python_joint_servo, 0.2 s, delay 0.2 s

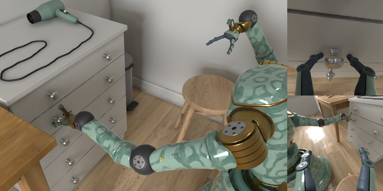R joints 20 59 51 127 132 -91 68, 327 -241 773, 29 86 -42, 93 -36 -9, 83, tips 0 -50 96, 0 49 97. L joints 77 20 -31 50 31 -34 100, 742 213 551, 88 -8 -48, -5 -100 6, 42, tips 0 27 96, 0 -26 97. Torso joints 6. Camera 103 655 1263, 40 -66 -64, -85 -53 2
right.servo_j([0.344, 1.031, 0.888, 2.211, 2.306, -1.585, 1.190])
right.gripper.move(0.083)
right.move_thumb(0.000, -0.050, 0.096)
right.move_index(0.000, 0.049, 0.097)
left.servo_j([1.336, 0.351, -0.537, 0.874, 0.535, -0.595, 1.752])
left.gripper.move(0.042)
left.move_thumb(0.000, 0.027, 0.096)
left.move_index(0.000, -0.026, 0.097)
torso.move(0.006)

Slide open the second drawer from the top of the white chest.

right.gripper.move(0.056)
right.move_thumb(0.000, -0.034, 0.096)
right.move_index(0.000, 0.030, 0.097)
left.servo_j([1.341, 0.350, -0.538, 0.868, 0.544, -0.603, 1.748])
left.gripper.move(0.028)
left.move_thumb(0.000, 0.019, 0.096)
left.move_index(0.000, -0.018, 0.097)
